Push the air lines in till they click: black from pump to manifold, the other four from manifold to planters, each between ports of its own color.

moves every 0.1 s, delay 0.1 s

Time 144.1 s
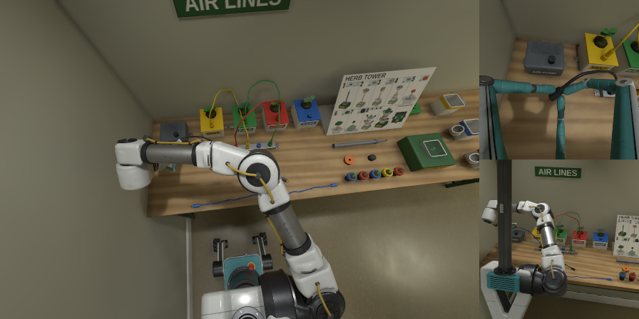C569 R431680335505574567596515476013t500486666i510508665m492509665e515609283

R491498543520474485500
R492501540519474485500e504498502
R493503538519474485500
R493507535518476486500
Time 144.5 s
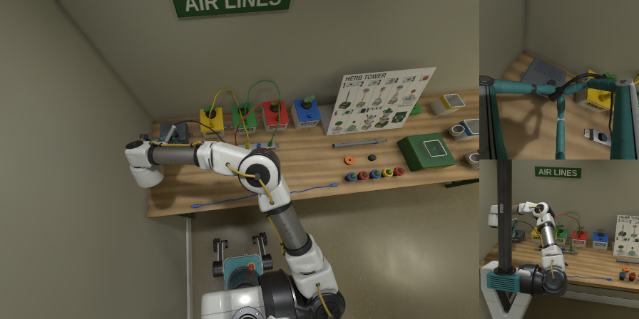C569 R427678350494558582600500508013t500486666i510508665m492509665e516608283

R493509533516478488500
R494512528512483491500
R495513523509488493500
R497512516505493496500
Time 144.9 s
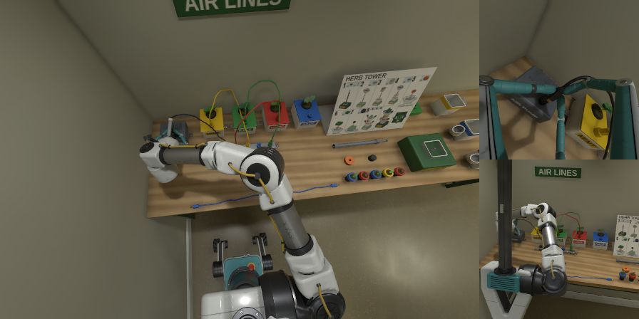C569 R424680361481545587595484528013t500486666i510508665m492509665e518608284

R498509509503496498500
R499504504
hold
hold
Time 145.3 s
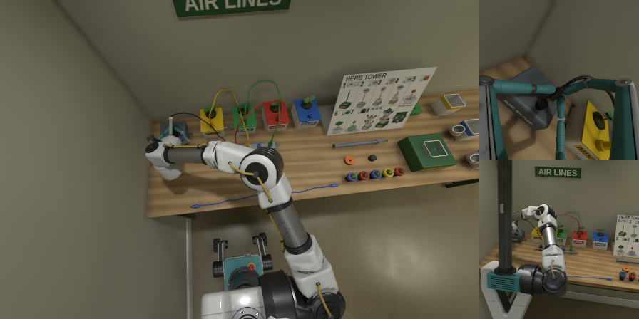C569 R423684365477542588592480534013t500486666i510508665m492509665e517611285

hold
hold
hold
R499504499
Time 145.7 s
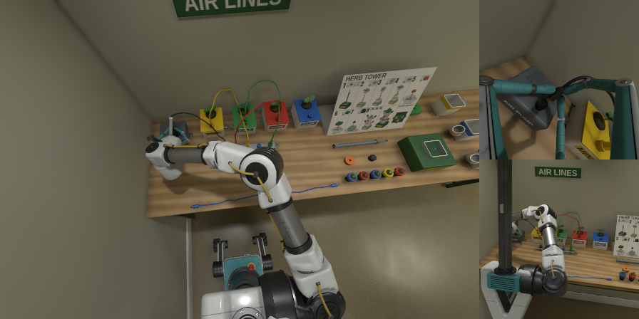C569 R423684365477542588592480534013t500486666i510508665m492509665e517611285

R499508498e500513506
R499509498e500517508
R499508498e504517509
R500505499
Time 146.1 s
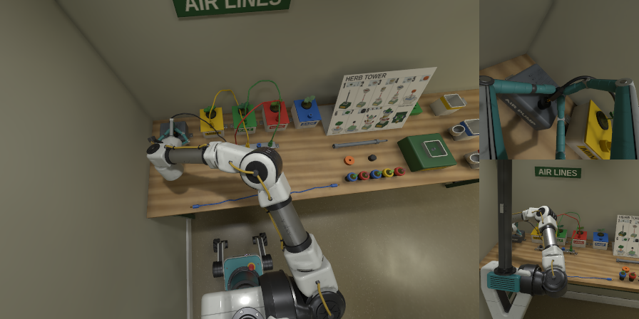C569 R423686365477542588592480534013t500486666i510508665m492509665e518613286

R500505499
R500503499
R500502497
R500501496500501501500
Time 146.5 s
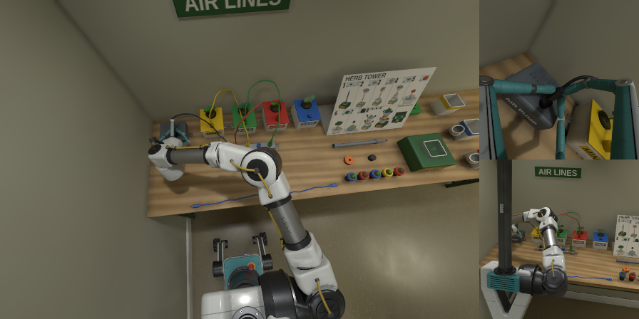C569 R423688366477542588592480534013t500486666i510508665m492509664e518616288

R501501495i494493497m506492497
R501501494499501501500
R502501493499501501500
R501501494
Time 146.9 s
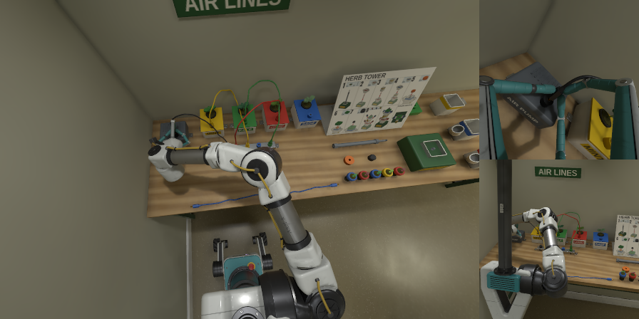C569 R423688365478542588593481533013t500486666i510508665m493509665e518616288

Rt500508497i496496498m502494497
Rt500505499i499497500m499496499
hold
hold
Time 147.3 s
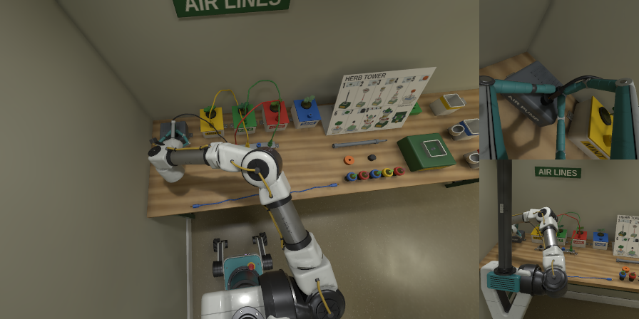C569 R424689364478542588593482532013t500486668i510509666m493509666e518616288

Rt500507497i497496499m501495498
Rt500508496i497495498m502494497
R499501497i496495498m503494497
R499502496t500509495i495494497m504493496
Rt500510495i494494497
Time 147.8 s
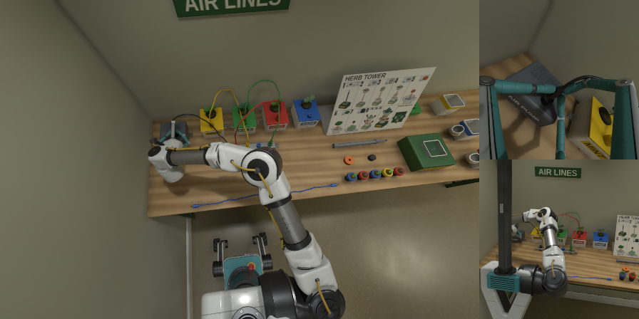C569 R424689364478542588593482532013t500486668i510509666m492509666e518616288

R499504495i493494496m505493495
R499505495t500511495i493493496m506492495
Rt500511494i492492495m507491494
R499504496
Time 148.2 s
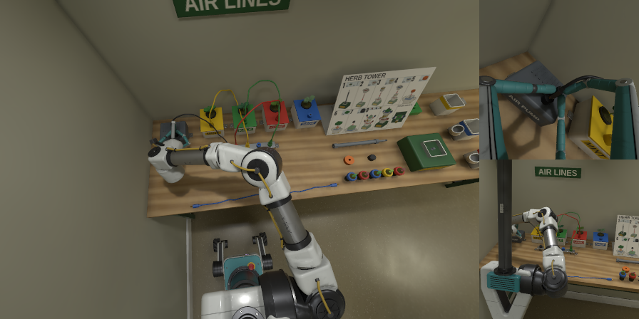C569 R424689364478542588593482532013t500487668i510509666m493509667e518616288

Rt500513493i490491494m507490493
hold
Rt500514492i489491493m508489492
Ri488490493m509489492
Rt500515491i487490492m509488491
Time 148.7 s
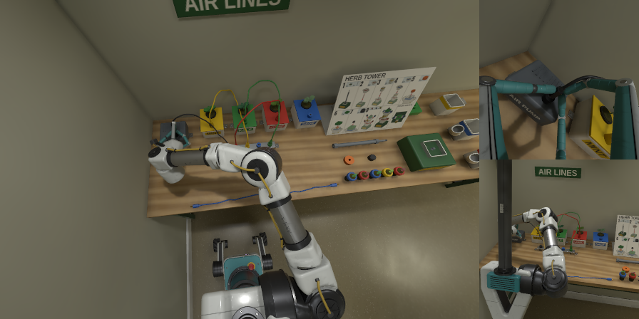C569 R424689364478542588593482532012t500487667i510509665m495509667e518616288

hold
R499504496t500516490i486489491m510488490
Rt500517490i485488491m511487489
R499506496
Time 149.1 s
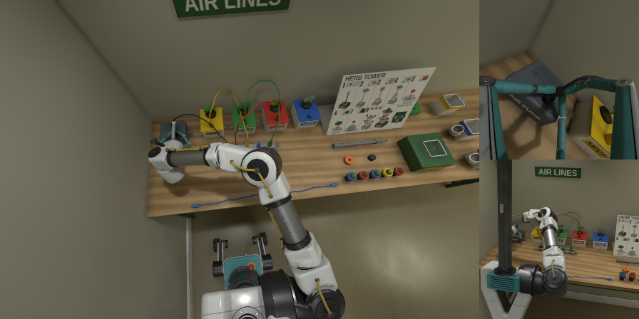C569 R424689364478542588593482532011t500488667i510509665m495509666e518616288

R499507496t500517490i484488490m512486489
R499509496t500518489i483487489m513486488
R500510496
R500512496t500519488i481486488m513485487
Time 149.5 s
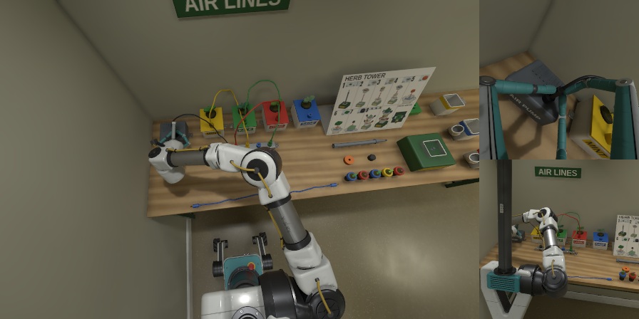C569 R424690364478542588593482532011t500488667i511509665m497510666e518617289

R500513496
R500512497t500521487i480486487m513484486
R501510496
Rt500522486i478485486m513483485
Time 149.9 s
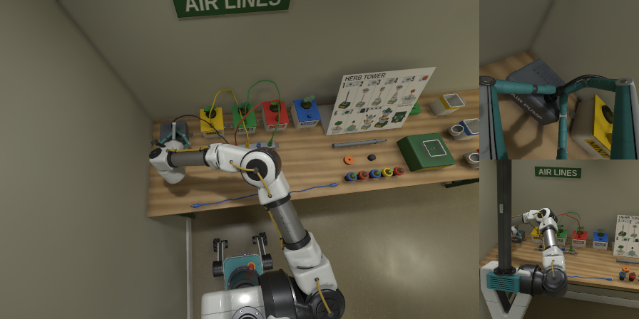C569 R424691364478542588593482532011t500488666i512508665m500510666e518618289

Ri477485485
Rt500523485i476484485m514483484
hold
Rt500524484i475484483m515482483
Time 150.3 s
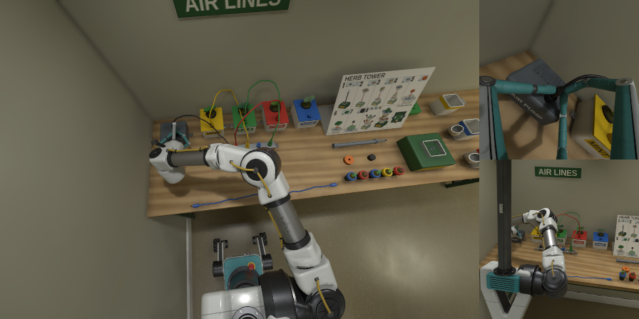C569 R424691364478542588593482532011t500488666i512509665m500510666e518618290

hold
R502509497
R501508497
R501506498
R500503499
R500500499
R500499500
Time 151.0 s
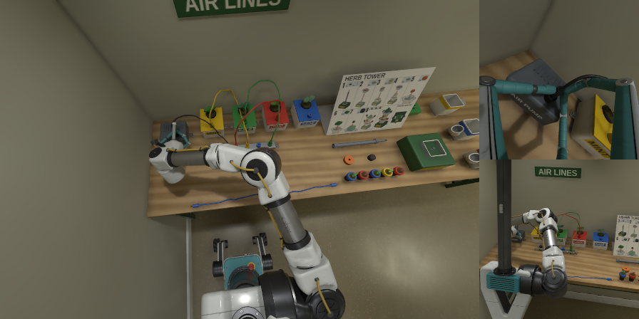C569 R424691364478543588593482532011t500488666i511509665m500510665e518618289

R500499500
hold
hold
R500499499500500500500
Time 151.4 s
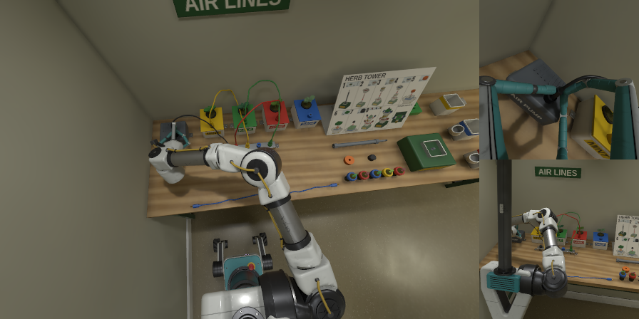C569 R424691364478543588593482532011t500488666i511509665m500510666e518617289

hold
hold
hold
Ri476483483m516482482
Rt500518488i481486487m511485486
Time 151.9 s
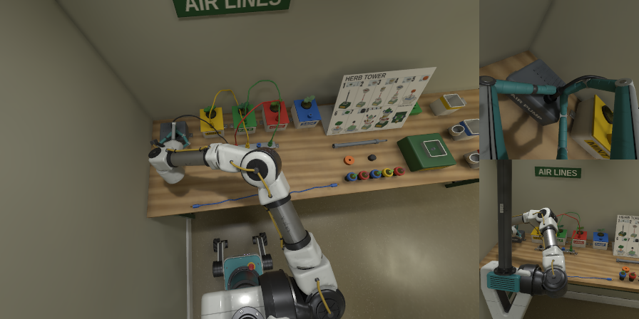C569 R424691363478543588593482532010t500488666i510509665m500510666e518617288

Rt500504496i494494496m497493495
Rt500492501i507501502m484501501
Rt500489502i510503503m481502502
Rt500490502i512504503m482504503
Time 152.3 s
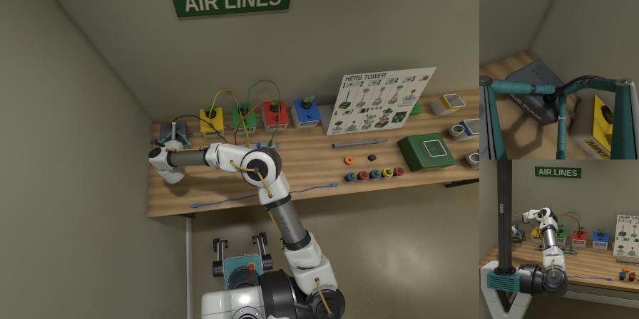C569 R424691363478543588593482532017t500484666i512508665m490509665e518617288

Rt500495501i509504502m488502502
Rt500500501i507503501m490501502
Rt500501500i505502501m490500502
R501500497t500501500m490500503
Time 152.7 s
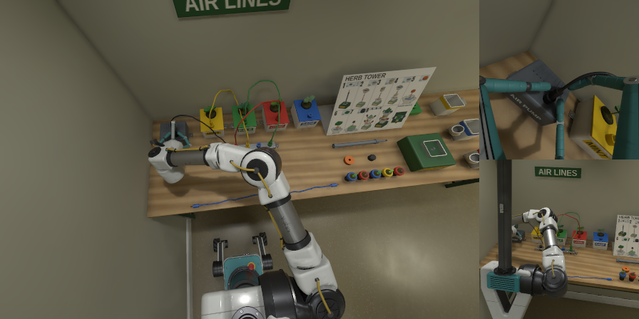C569 R424690364478543588593482532032t500477668i521512667m484512666e518617288

R501498494i502500501m490500503
R504494487i501500501m490500503
R506490479i500500501m491500502
R513483469497501501500i499500501m499499501
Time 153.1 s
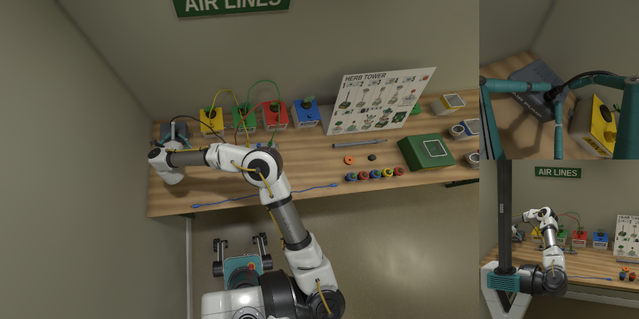C569 R424689361478543588593482532038t500477668i523512668m475512669e519616288

R520477459494503500500i499499500m505500499
R530476452490505499500i498499499m507500498
R538477449486507498500i498499499
R546479450483509498500
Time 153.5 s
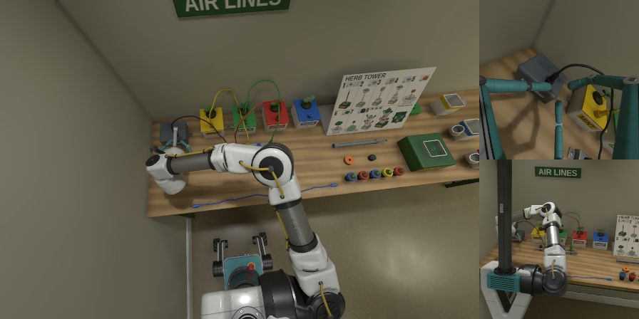C569 R430684350480548586594484531035t500477668i522512668m478512668e524608287

R553482452481510498500i499500500
R558485455481510498500e545481500
R562487459481510498500
R564490462481510498500
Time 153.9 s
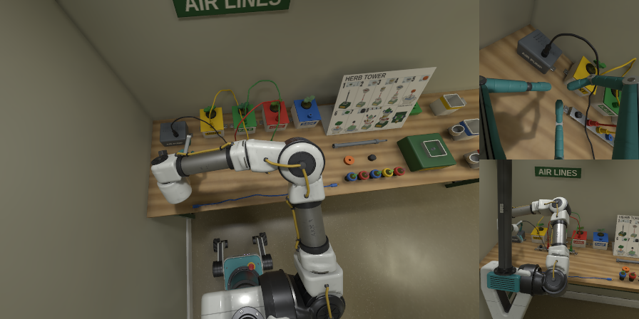C569 R450678332490566575597488523033t500477668i520511668m480512667e538599286

R566492465481509498500
R568495468481509497500
R569496470482509497500
R569497472482510497500e562505498
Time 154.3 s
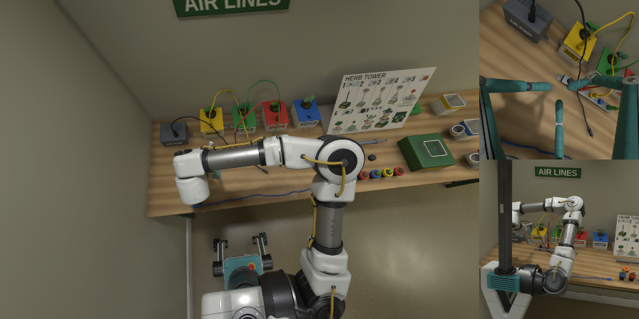C569 R472677319498580560598490516033t500477668i520511668m480512667e557596286

R569499474481510498500e562508495
R570501476481510498500e563512493
R570503477480510498500e564516491
R569504479479511497500
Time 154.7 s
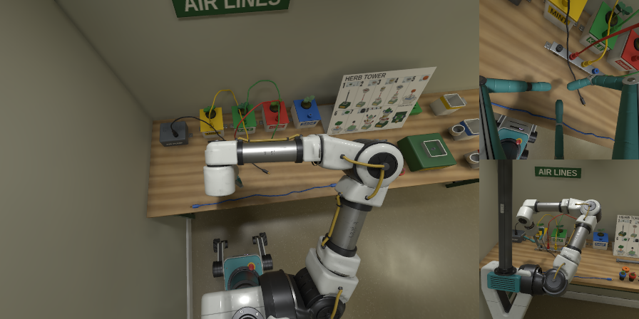C569 R496677310505591542599491507033t500477668i520511668m480512667e577598285

R567506480478511497500
R561509483479511497500
R555511485480510497500
R545512488483508498500
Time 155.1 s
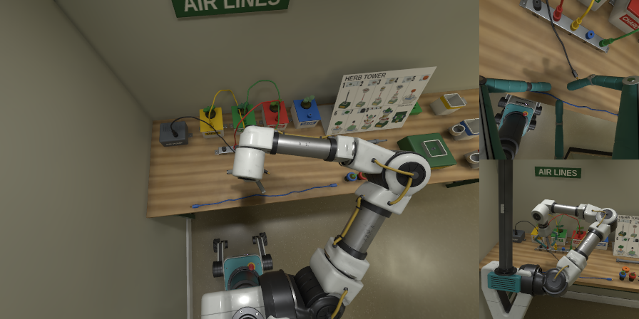C569 R518680302511598518599489497033t500477668i520511668m480512667e596605281

R534511491487507498500
R523510494491505499500
R513508496e512508496
R506505498498501499500
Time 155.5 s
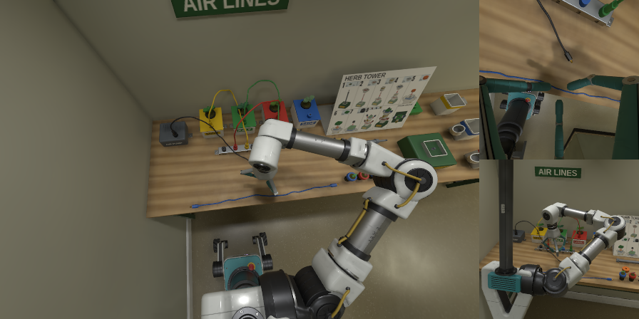C569 R529684298513599504599487492033t500477668i520511668m480512667e606612279

hold
R500500499
hold
hold
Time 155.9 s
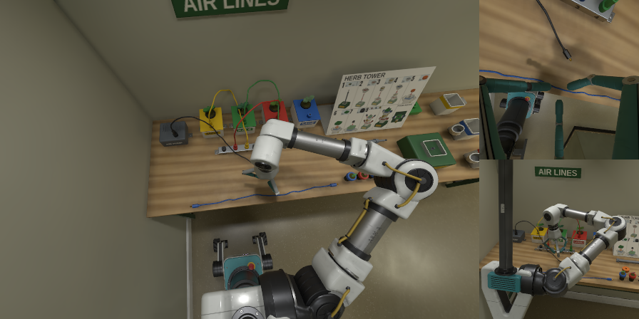C569 R531686298514599501599486491033t500477668i520511668m480512667e607612278

hold
R500506504500501500500
R501515510500502500500
R502528519500503500500
R503537525500504500500
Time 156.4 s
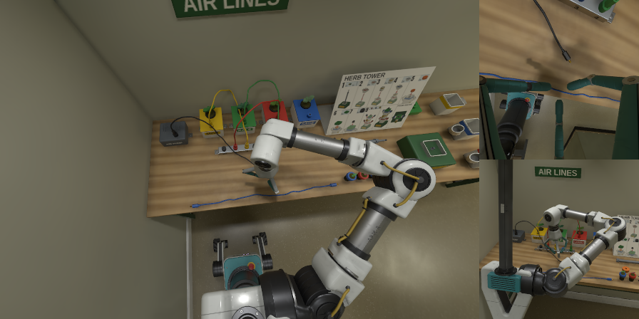C569 R531689301514599501599486490033t500477668i520511668m480512667e607614279

R503543529500505500500
R503545530500505500500e496521511
R503545527501505500500
R503543521501504500500
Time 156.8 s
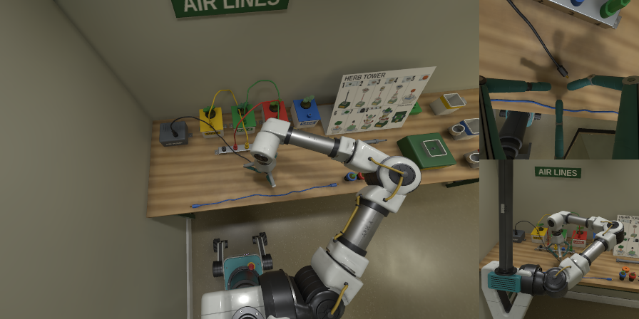C569 R533703310514599499598486485033t500477668i520511668m480512667e606620282

R502536513
R501529506
R500520501
R499512499
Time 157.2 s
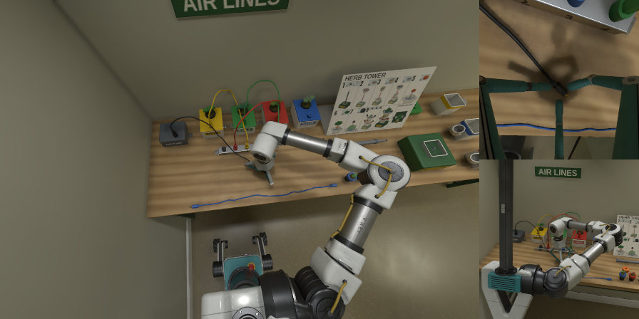C569 R533715314514599500597486482033t500477668i520511668m480512667e605626285

R499506499
R499502499
hold
hold
Rt500501501i497498499m502499500
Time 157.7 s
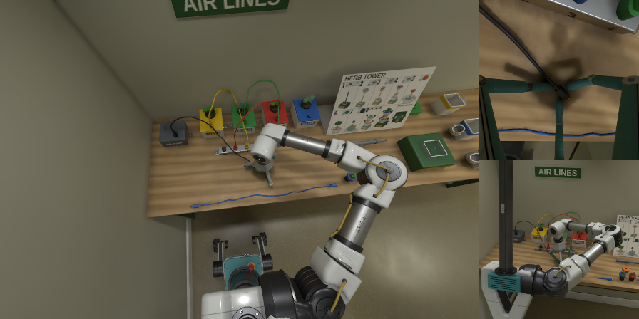C569 R533717315514599500597487482032t500479666i520511668m480512667e605627285

Rt500503501i495497499m504498500
Rt500504501i495497500m504498500
Rt500503501i496498500m504497500
Rt500503501i496498500m504497500
Rt500503501i501500500m504497500
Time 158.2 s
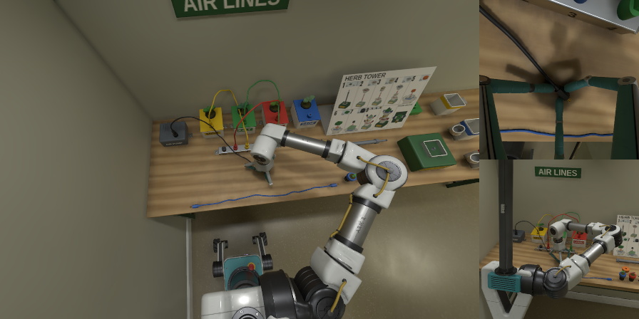C569 R533717314514599500597487482021t500483666i515509667m485509667e606627285

Rt500498501i501500500m500500501
Rt500502499i495497498m504498498
Rt500506497i490494495m508496495
Rt500509495i487493493m511494493
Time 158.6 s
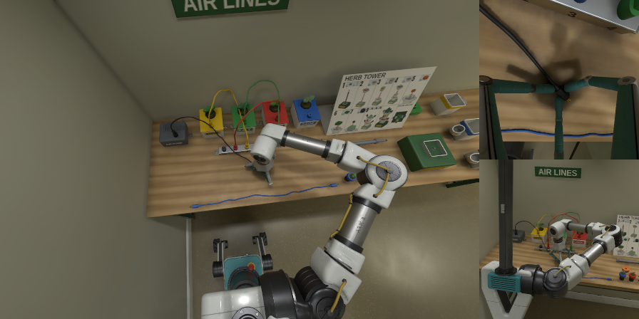C569 R533718314514599500597486482019t500485666i515509668m487507668e606627285

hold
Rt500507496i487493494
Rm509498497
hold
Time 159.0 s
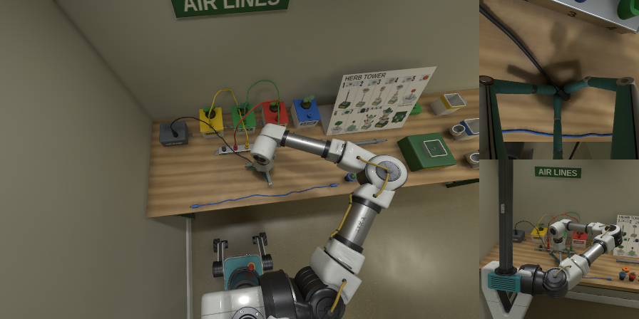C569 R533718314514599500597486482012t500488665i513508666m490502664e605627285

hold
R500497499
R500494499
R499487499
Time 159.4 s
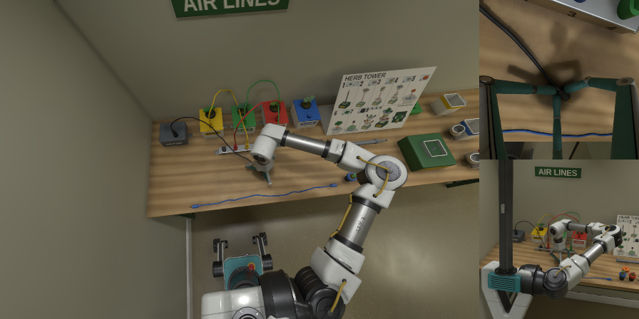C569 R533718314514599500597486482011t500489664i513509667m491500664e605627285

R499479499t500506498i487490493m508501498
R498466500501501500500e502484494
R497453500502502501500
R496438501505505501500t500507497i487490492m509500497
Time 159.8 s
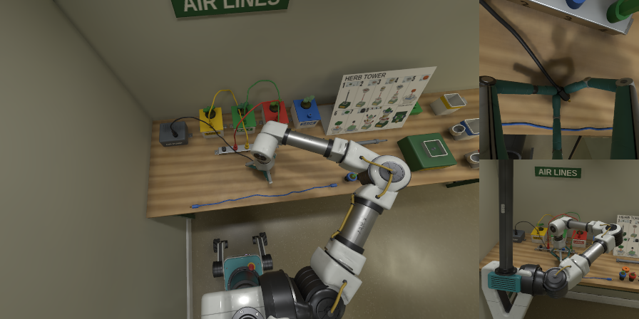C569 R533712314514599500597486482010t500490665i512510668m491500664e606625284

R495428501508507502500
R493422502513511504500m510500497
R491420503517515505500e504465480
R488421504520518506500e502463479
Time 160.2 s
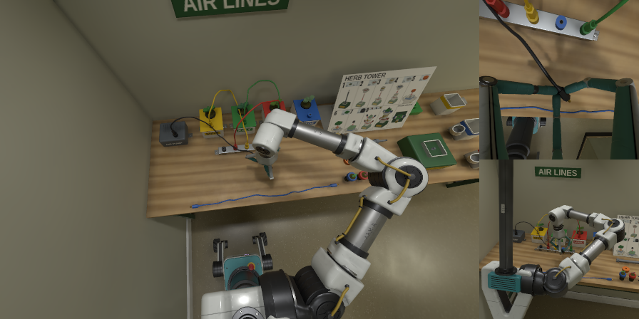C569 R532690316511599507596491473010t500491665i512510668m491499664e607615280

R486423506522520507500e497463480
R483428508524521507500e493465482
R481432510525522507500e488465484
R479439511525522507500e484466486
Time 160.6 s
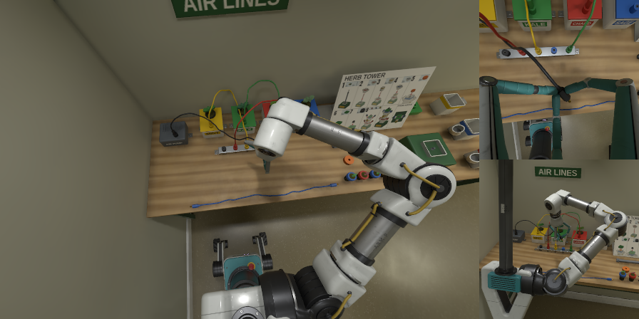C569 R527664320508595529588507453009t500491665i512511668m492498664e606603273

R477444511525522508500e479467488
R475452512525522508500e475469490
R474459513525522508500
R473466514526522508500
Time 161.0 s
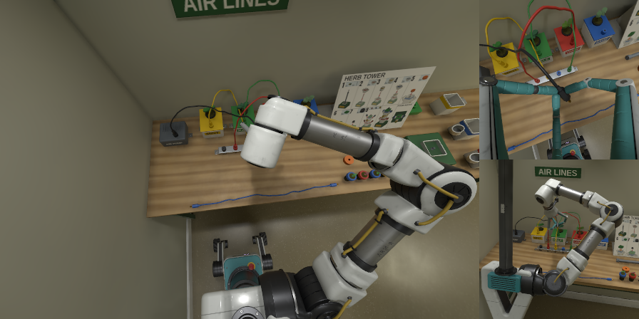C569 R521645326511584553572530437009t500491665i512511668m492498664e599591269

R473472515526522508500
R472479515526522508500
R471487515525522508500
R470495516525521507500
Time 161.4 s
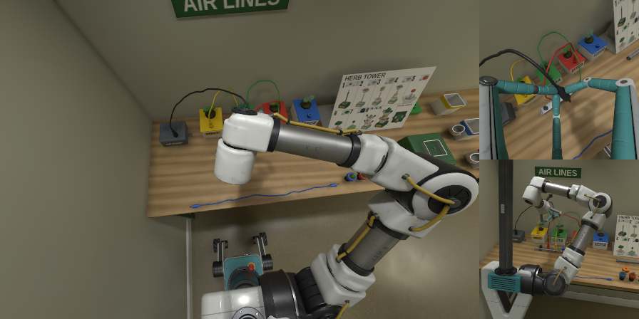C569 R513634332520567571551555434009t500491665i512511668m492498664e585581267

R468503517524520507500
R466515519520517506500
R464528520516514505500e436509517
R464544520511509503500e441519522
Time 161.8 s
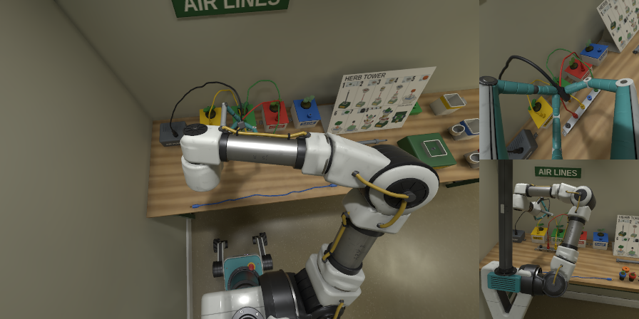C569 R504633339534549580531575441009t500491665i512511668m492498664e565578270

R465555519i486488492e448526524
R469566517503502501500e455534527
R474571515e461538527
R480573511e465541526
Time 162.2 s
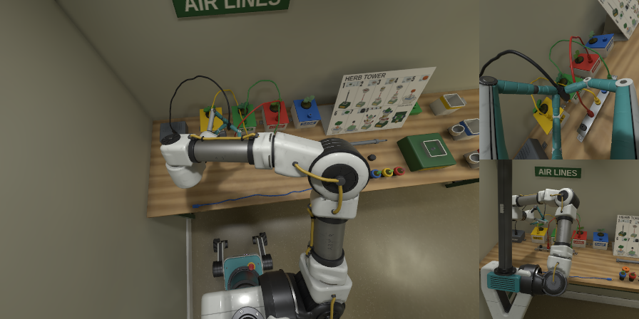C569 R493650346539542582524581446009t500491665i512510669m492498664e547585277

R485571507e470540523
R489565504
R492558502
R495548501
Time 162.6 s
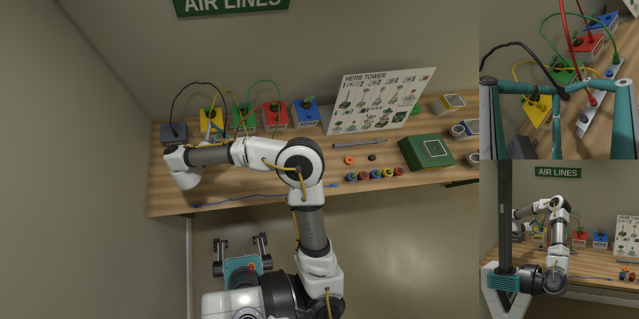C569 R488674350540542582523581447009t500491665i512510669m492498664e536598285

R497539500
R498531499
R498525499
R499519499
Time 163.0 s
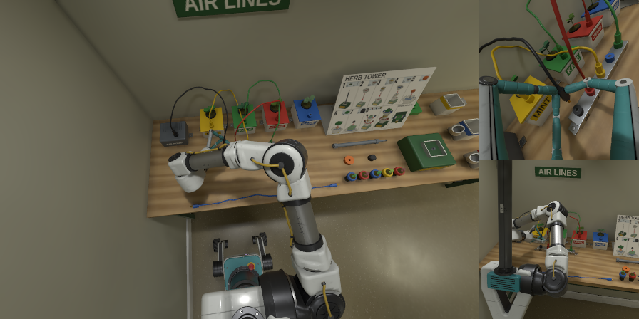C569 R487687350539542582523581447009t500491665i512510669m492498664e531606289

R499513499
R499506499
hold
hold
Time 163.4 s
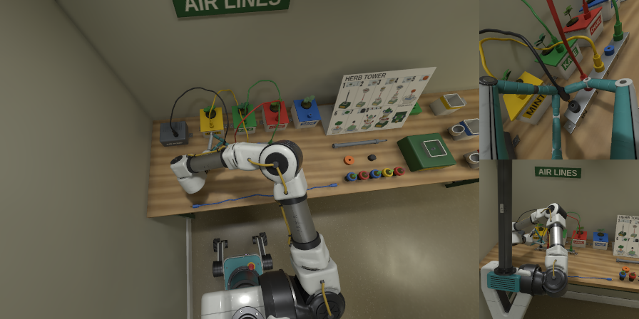C569 R487694350539542582523581447009t500491665i512510669m492498664e530610290

hold
hold
hold
hold
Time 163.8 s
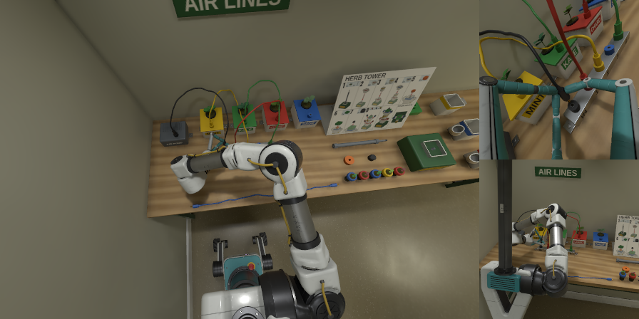C569 R487694350539542582523581447009t500491665i512510669m492498664e530610290

R499502498
R498505497
R498507497
R498506498
R499505499i486488490
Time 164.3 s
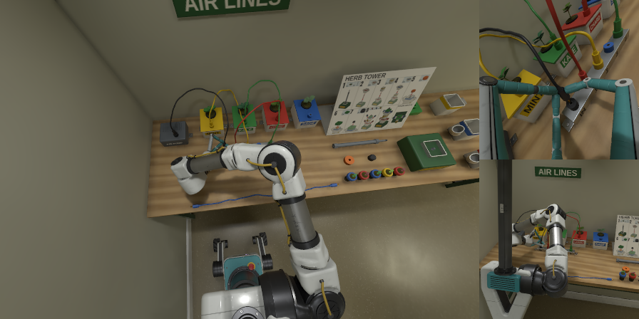C569 R486696350539542582524581447009t500491665i512510669m492498664e529611290

R500504499
R499503498
R499502498
R498501497500499499500
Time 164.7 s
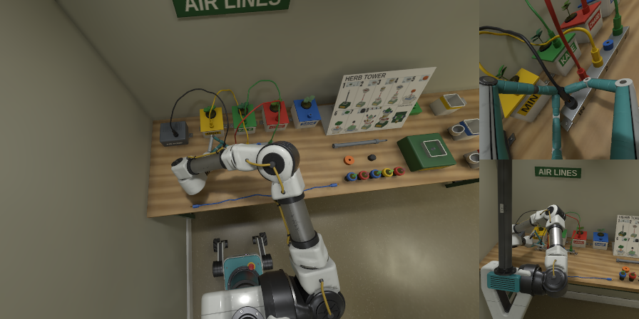C569 R486698350539542582523581447009t500491665i512510669m492498664e529612291

R498501496
R497501495
R497501494499499499500
R497501495
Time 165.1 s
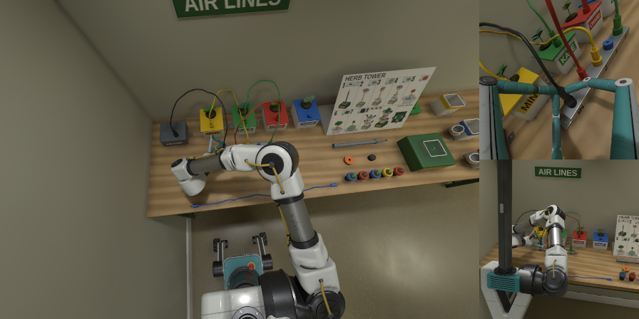C569 R486698349539542582524581447009t500491665i512510669m492498664e528612291

hold
hold
hold
hold
